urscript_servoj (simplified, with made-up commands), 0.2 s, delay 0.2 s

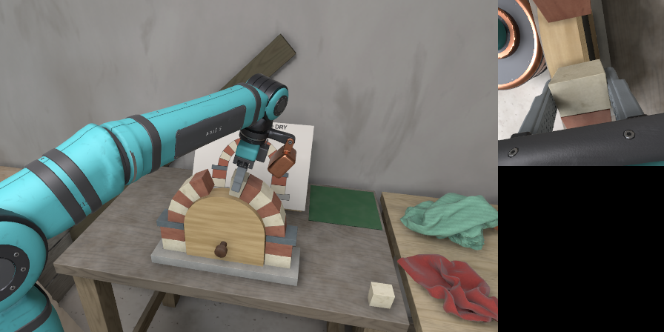R joints 42 -7 96 13 98 63, 462 -297 267, 5 24 -97, 97 -24 -1, 50. Base. Camera -253 -265 696, 88 -7 -48, -7 -100 2
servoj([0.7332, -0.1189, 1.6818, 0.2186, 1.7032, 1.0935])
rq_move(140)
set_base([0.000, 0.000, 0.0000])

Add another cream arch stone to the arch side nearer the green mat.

servoj([0.7364, -0.1169, 1.6843, 0.2181, 1.7014, 1.0898])
rq_move(103)
